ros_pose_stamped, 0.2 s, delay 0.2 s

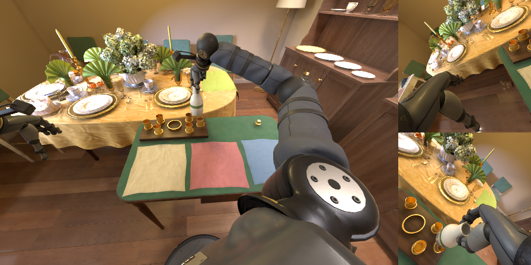R 598 -408 1054, 0 0 -100, 92 -39 0, 26, tips 15 25 124, 23 66 125, 5 66 125, -10 43 56, -22 42 51. L 641 160 1023, 0 0 -100, -97 26 0, 96, tips 15 12 123, 21 -106 124, 4 -106 125, -13 -107 122, -28 -104 102. Base. Head -38 45. Camera 115 -50 1356, 56 -43 -71, -61 -79 0
right_pose: {position: {x: 0.5982, y: -0.4084, z: 1.0537}, orientation: {x: 0.834, y: 0.552, z: 0.000, w: 0.001}}
right_gripper: {position: 0.0262}
right_thumb: {thumb_x: 0.0150, thumb_y: 0.0252, thumb_z: 0.1241}
right_index: {index_x: 0.0233, index_y: 0.0662, index_z: 0.1252}
right_middle: {middle_x: 0.0053, middle_y: 0.0664, middle_z: 0.1248}
right_ring: {ring_x: -0.0104, ring_y: 0.0426, ring_z: 0.0559}
right_little: {little_x: -0.0219, little_y: 0.0420, little_z: 0.0506}
left_pose: {position: {x: 0.6408, y: 0.1600, z: 1.0231}, orientation: {x: 0.609, y: -0.793, z: 0.001, w: 0.002}}
left_gripper: {position: 0.0960}
left_thumb: {thumb_x: 0.0150, thumb_y: 0.0120, thumb_z: 0.1231}
left_index: {index_x: 0.0211, index_y: -0.1057, index_z: 0.1242}
left_middle: {middle_x: 0.0040, middle_y: -0.1062, middle_z: 0.1253}
left_ring: {ring_x: -0.0126, ring_y: -0.1069, ring_z: 0.1215}
left_little: {little_x: -0.0282, little_y: -0.1044, little_z: 0.1022}
base: {forward: 0.0000, left: 0.0000, turn_left: 0.000}
head: {pan: -0.662, tilt: 0.786}

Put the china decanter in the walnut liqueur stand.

right_pose: {position: {x: 0.6278, y: -0.3495, z: 1.0553}, orientation: {x: 0.813, y: 0.582, z: -0.001, w: 0.001}}
right_gripper: {position: 0.0113}
right_thumb: {thumb_x: 0.0191, thumb_y: 0.0586, thumb_z: 0.1112}
right_index: {index_x: 0.0210, index_y: 0.0484, index_z: 0.1193}
right_middle: {middle_x: 0.0052, middle_y: 0.0500, middle_z: 0.1180}
right_ring: {ring_x: -0.0106, ring_y: 0.0429, ring_z: 0.0559}
right_little: {little_x: -0.0213, little_y: 0.0416, little_z: 0.0514}
left_pose: {position: {x: 0.6406, y: 0.1603, z: 1.0231}, orientation: {x: 0.609, y: -0.793, z: 0.001, w: 0.002}}
base: {forward: 0.0001, left: 0.0000, turn_left: 0.000}
